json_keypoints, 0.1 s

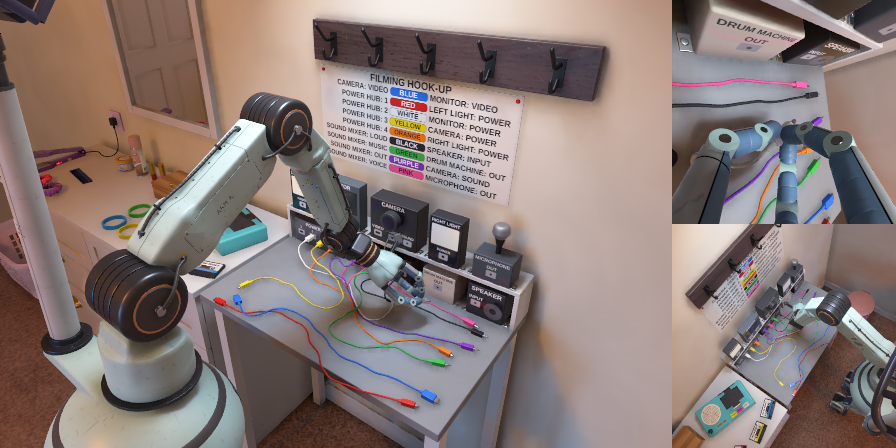R 574 -172 76, 37 -65 -67, -59 -72 37, 4, tips 0 -11 146, 4 2 143, -9 10 146. Base. Camera -289 -666 863, 65 56 -51, 64 -77 -4
{"arm": {"points": [529.6, -94.4, 156.1, 580.6, -163.4, 71.4, 566.8, -180.5, 80.2], "thumb": [0.0, -11.4, 146.3], "index": [4.3, 2.5, 142.8], "middle": [-8.6, 10.1, 146.0]}, "base": [0.0, 0.0, 0.000]}

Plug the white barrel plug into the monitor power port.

{"arm": {"points": [520.6, -53.8, 166.3, 581.8, -116.0, 83.3, 572.5, -132.0, 90.8], "thumb": [0.0, -4.1, 142.9], "index": [2.7, 2.0, 142.2], "middle": [-1.7, 1.0, 141.0]}, "base": [0.3, 0.0, 0.000]}
